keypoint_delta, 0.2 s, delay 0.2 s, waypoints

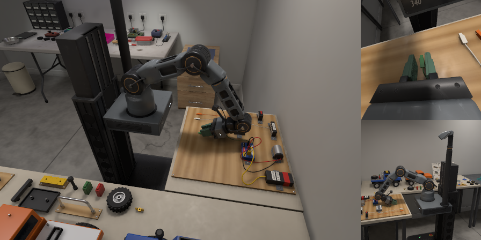R 110 683 762, -85 46 24, 27 0 96, 20. Base. Camera 707, 0 63 78, 100 1 0

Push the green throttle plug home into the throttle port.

R500502500506501519495501481 B500500500
